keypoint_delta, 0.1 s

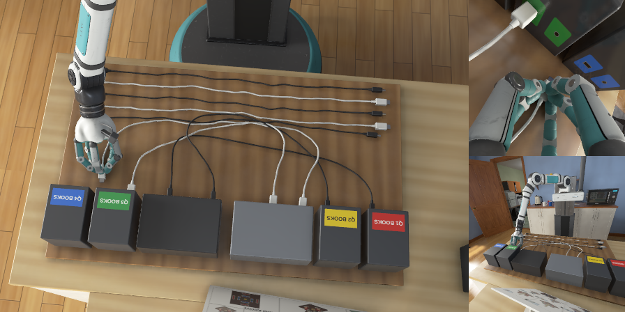R -336 1380 423, 4 69 -72, -96 22 16, 11, tips 0 -14 143, 10 -4 141, 5 7 142, -4 17 145, -13 -11 144. Base. Camera 1412, 0 95 31, 100 0 0

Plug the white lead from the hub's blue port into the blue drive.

R501497501502496495492498497t500496502i506499503m503505503r495496500l498506501 B500500500
